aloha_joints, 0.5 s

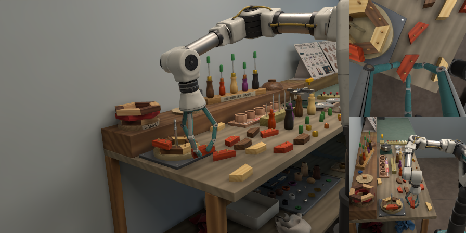R joints 101 11 -112 88 -80 80 87, 466 41 70, -4 -15 -99, -97 24 0, 36, tips 0 -30 199, 18 12 199, -17 12 199. Torso joints 380. Base. Camera -88 833 403, 62 -75 -22, -78 -62 -7
[1.762, 0.194, -1.951, 1.531, -1.393, 1.391, 1.516, 0.20, 0.000, -0.030, 0.199, 0.018, 0.012, 0.199, -0.017, 0.012, 0.199, 0.380, 0.000, 0.000, 0.000]

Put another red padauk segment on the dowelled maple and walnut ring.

[1.751, 0.180, -1.942, 1.163, -1.292, 1.485, 1.546, 0.12, 0.000, -0.020, 0.197, 0.017, 0.005, 0.198, -0.016, 0.005, 0.198, 0.383, 0.000, 0.000, 0.000]
